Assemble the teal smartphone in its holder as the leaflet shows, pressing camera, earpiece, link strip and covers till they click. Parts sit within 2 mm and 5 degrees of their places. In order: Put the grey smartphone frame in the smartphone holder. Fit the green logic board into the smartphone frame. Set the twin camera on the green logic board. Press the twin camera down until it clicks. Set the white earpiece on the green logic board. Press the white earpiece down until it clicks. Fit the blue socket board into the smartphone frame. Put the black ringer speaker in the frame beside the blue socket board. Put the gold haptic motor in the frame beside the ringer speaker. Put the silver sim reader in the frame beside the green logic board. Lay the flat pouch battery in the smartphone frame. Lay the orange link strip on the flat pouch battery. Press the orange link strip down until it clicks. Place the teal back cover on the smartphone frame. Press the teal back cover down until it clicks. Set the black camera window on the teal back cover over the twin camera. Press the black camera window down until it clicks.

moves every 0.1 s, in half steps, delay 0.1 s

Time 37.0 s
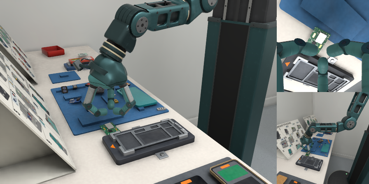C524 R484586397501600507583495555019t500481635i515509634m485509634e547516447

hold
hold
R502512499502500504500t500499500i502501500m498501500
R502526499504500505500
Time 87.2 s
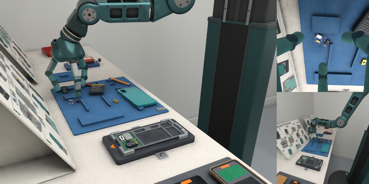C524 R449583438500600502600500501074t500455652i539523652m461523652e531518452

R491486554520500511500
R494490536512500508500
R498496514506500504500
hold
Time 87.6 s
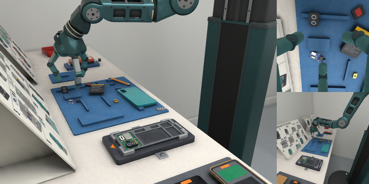C524 R447580449492599514600508502074t500455652i539523652m461523652e534519454

hold
R505504476491500495500
R507508453483500490500
R509510441479500487500
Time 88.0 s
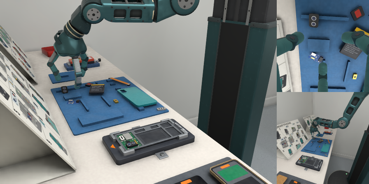C524 R448581447493599513600507502074t500455652i539523652m461523652e534519454

R511510445479500487500
R506506464
R502502486
hold
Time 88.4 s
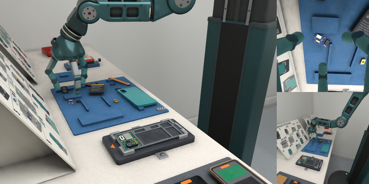C524 R450583436500600500600500501074t500455652i539523652m461523652e531517452

hold
hold
hold
hold
hold
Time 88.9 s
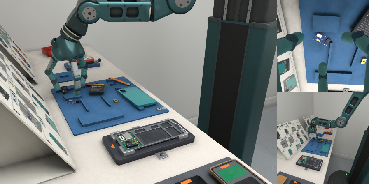C524 R450583436500600500600500501074t500455652i539523652m461523652e531518452

hold
R497496523506500504500
R492492545515500509500
R488490558521500513500
R489490553521500513500
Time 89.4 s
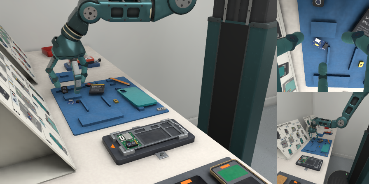C524 R449582441498600505600502501074t500455652i539523652m461523652e532518453

R494494536514500507500
hold
hold
hold
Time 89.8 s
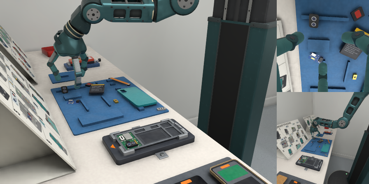C524 R447581449492599515600508502074t500455652i539523652m461523652e534519454

hold
R505504476491500495500
R510510454483500492500
R512514442480500489500
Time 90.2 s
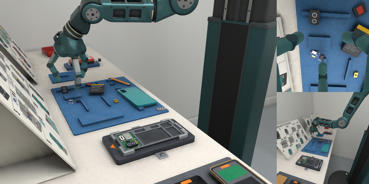C524 R448581444495599509600505502074t500455652i539523652m461523652e533518453

R511516445479500487500
R506510464
hold
hold
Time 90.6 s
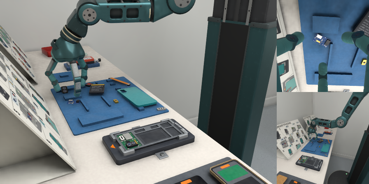C524 R450584436500600500600500501074t500455652i539523652m461523652e531518452

R500498500
hold
hold
hold
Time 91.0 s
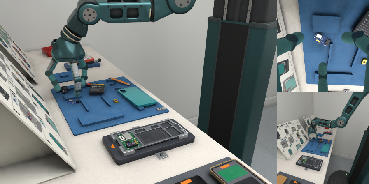C524 R450583436500600500600500501074t500455652i539523652m461523652e531517452

hold
hold
R497494523509500505500
R493488547515500509500
R489484560521500513500
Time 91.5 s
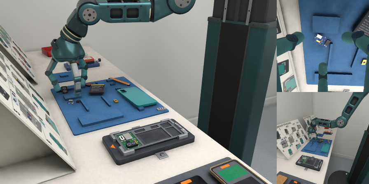C524 R450583437499600502600501501074t500455652i539523652m461523652e531518452

R489484555521500513500
R494492536
hold
R500500500
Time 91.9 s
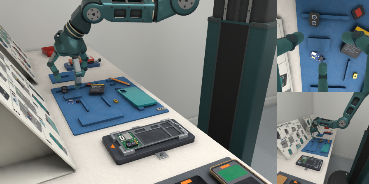C524 R448580448492599514600508502074t500455652i539523652m461523652e534519454

hold
R500500496
R505506476493500494500
R508512455485500491500
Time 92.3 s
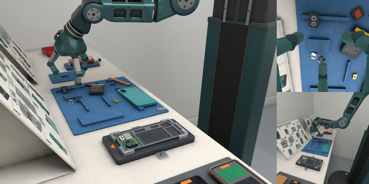C524 R448580448492599514600508502074t500455652i539523652m461523652e534519454

R510514443480500489500
R509514446480500489500
R506508464486500493500
R502504486494500496500
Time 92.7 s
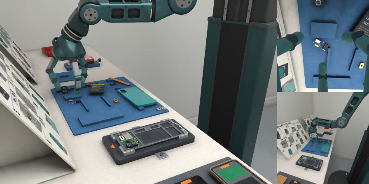C524 R449583438499600503600501501074t500455652i539523652m461523652e532518452

hold
hold
hold
hold
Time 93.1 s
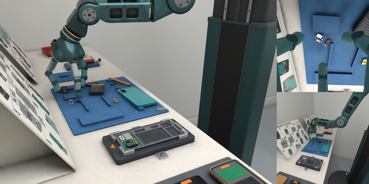C524 R450584436500600500600500501074t500455652i539523652m461523652e531517452

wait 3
R497494523509500505500
R493488547517500510500
R491484559521500513500
R491484554520500511500
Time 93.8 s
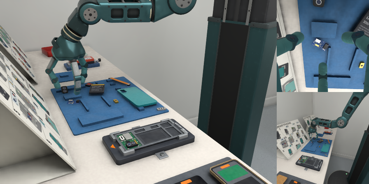C524 R449582441497600506600503501074t500455652i539523652m461523652e532518453

R494490536512500508500
R497496512506500504500
R498500501
R499500498
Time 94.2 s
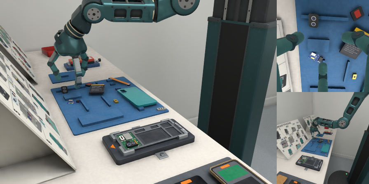C524 R448580448491599515600508502074t500455652i539523652m461523652e534519454

R500502496499500498500
R505506478491500495500
R509512457483500490500
R511516445479500487500
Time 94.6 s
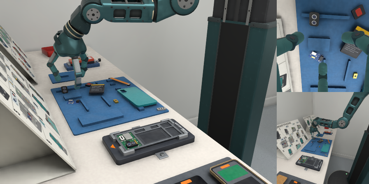C524 R448581445494599511600506502074t500455652i539523652m461523652e533518453

R509514446480500489500
R506508464488500492500
R502504486
hold
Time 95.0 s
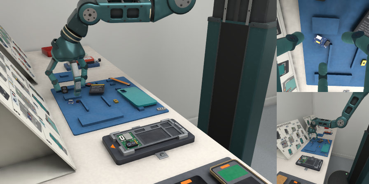C524 R450583436500600501600500501074t500455652i539523652m461523652e531518452

hold
hold
hold
hold
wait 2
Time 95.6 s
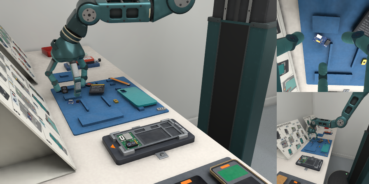C524 R450584436501600500600499501074t500455652i539523652m461523652e531517452

R497492523507500506500
R492486545516500511500
R490484557521500513500
R489486555520500511500
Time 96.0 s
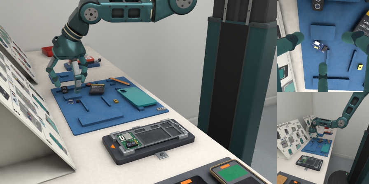C524 R449582442496600507600504502074t500455652i539523652m461523652e532518453

R494492536514500507500
hold
R500500500
hold
